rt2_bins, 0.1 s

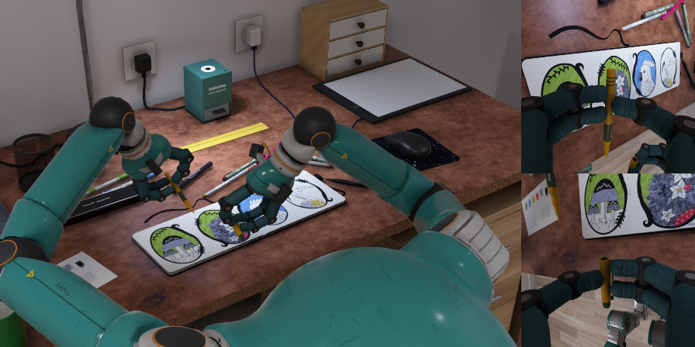R 489 -98 96, 30 48 -83, 2 -87 -49, 5, tips 0 -13 130, 12 10 130, -12 9 130. L 622 -53 125, 18 -55 -82, -16 -84 52, 3, tips 0 11 130, 12 -8 131, -12 -8 131. Camera -554 583 974, 70 -49 -53, -57 -82 2

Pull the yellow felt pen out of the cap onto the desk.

0 128 116 124 115 126 126 255 128 128 128 128 128 128 128 128 128 130 139 124 137 124 136 255 128 128 128 128 128 128 128 128 128
